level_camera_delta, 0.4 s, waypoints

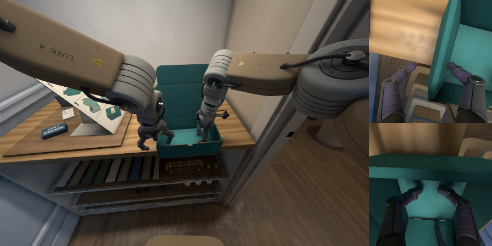R 65 394 370, -15 99 2, 11 4 -99, 29, tips 0 -24 146, 0 22 146. L -106 378 313, -6 96 26, 93 -4 36, 68, tips 0 44 146, 0 -40 146. Base. Head 1 40. Camera 413, 0 65 76, 100 0 0

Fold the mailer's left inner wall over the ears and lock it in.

R500512499501499500526t500500500i500526505 L493503533519523508495t500494500i500500500 B500500500 E499500
